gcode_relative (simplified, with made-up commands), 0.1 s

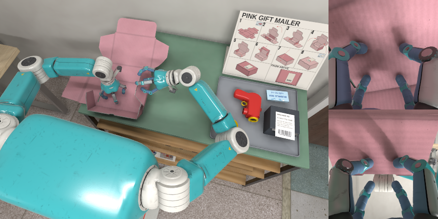R 425 -41 988, -10 91 -40, -74 21 64, 47, tips 0 -30 123, 30 0 123, 0 30 123, -30 0 123. L 405 113 835, 0 1 -100, 58 -81 -1, 71, tips 0 42 123, 42 0 123, 0 -42 123, -41 0 123. Base. Camera -16 -289 1723, 42 15 -90, 29 -96 -2

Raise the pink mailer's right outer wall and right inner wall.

T1 G91 G1 X-1.7 Y20.7 Z-8.0 A-0.5 B0.1 C0.1 S47.4
